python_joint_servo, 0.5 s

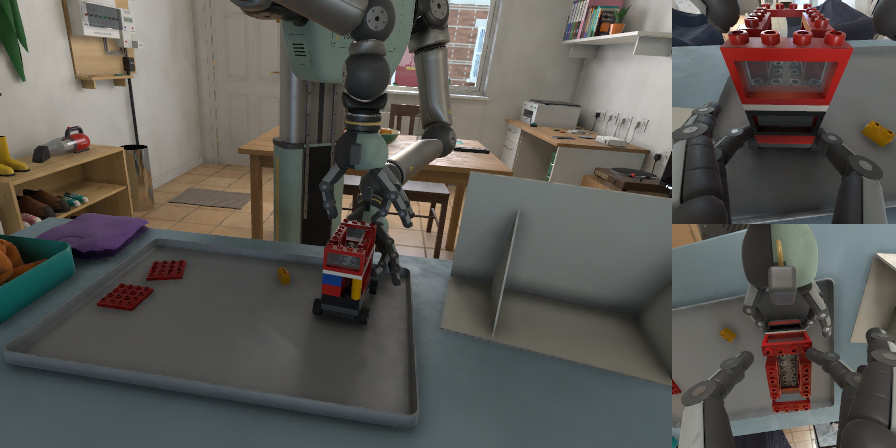R joints 98 47 -115 117 -70 -5 116, 452 -229 159, 2 1 -100, 73 68 2, 60, tips 0 -45 145, 23 92 137, 0 33 146, -23 92 137. L joints 16 9 -76 88 19 -27 107, 452 -221 48, 62 -65 -44, -74 -66 -7, 58, tips 0 40 145, 23 -77 145, 0 -36 147, -23 -78 145. Torso joints 789. Base. Camera 984 -638 410, -76 52 -38, 54 84 6
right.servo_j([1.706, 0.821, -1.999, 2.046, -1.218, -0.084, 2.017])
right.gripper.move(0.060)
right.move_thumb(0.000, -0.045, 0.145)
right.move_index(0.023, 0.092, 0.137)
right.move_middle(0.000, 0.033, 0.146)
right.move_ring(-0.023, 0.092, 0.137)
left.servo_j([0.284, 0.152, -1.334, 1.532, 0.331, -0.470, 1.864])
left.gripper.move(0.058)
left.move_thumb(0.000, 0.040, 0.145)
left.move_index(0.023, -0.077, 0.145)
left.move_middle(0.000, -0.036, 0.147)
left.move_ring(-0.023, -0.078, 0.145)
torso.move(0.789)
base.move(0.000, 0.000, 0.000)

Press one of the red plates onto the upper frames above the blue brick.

right.servo_j([1.831, 1.118, -2.037, 2.245, -1.309, -0.063, 1.795])
right.gripper.move(0.061)
right.move_thumb(0.000, -0.043, 0.145)
right.move_index(0.023, 0.102, 0.129)
right.move_middle(0.000, 0.034, 0.147)
right.move_ring(-0.023, 0.103, 0.129)
left.servo_j([0.285, 0.152, -1.333, 1.532, 0.331, -0.471, 1.864])
left.gripper.move(0.043)
left.move_thumb(0.000, 0.021, 0.141)
left.move_index(0.023, -0.078, 0.145)
left.move_middle(0.000, -0.007, 0.139)
